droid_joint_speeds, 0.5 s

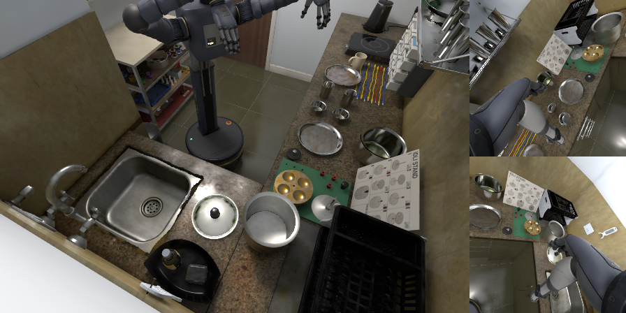R joints 131 37 -85 105 -85 96 -112, 466 -113 527, 0 0 -100, 100 0 0, 96, tips 15 -12 123, 21 106 124, 4 106 125, -13 107 122, -28 104 102. L joints 126 58 -81 98 91 -98 40, 498 298 536, 0 0 -100, -100 0 0, 96, tips 15 12 123, 21 -106 124, 4 -106 125, -13 -107 122, -28 -104 102. Torso joints 772. Base. Camera 1263 -583 1028, -49 31 -81, 52 85 1

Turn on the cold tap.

[0.01, 0.00, 0.01, 0.01, 0.01, 0.01, 0.01, 0.00, 0.000, 0.000, 0.000, 0.000, 0.000, 0.000, 0.000, 0.000, 0.000, 0.000, 0.000, 0.000, 0.000, 0.000, 0.000, 0.01, 0.01, 0.00, 0.01, 0.01, -0.01, 0.00, 0.00, 0.000, 0.000, 0.000, 0.000, 0.000, 0.000, 0.000, 0.000, 0.000, 0.000, 0.000, 0.000, 0.000, 0.000, 0.000, 0.000, 0.306, 0.000, 0.003]
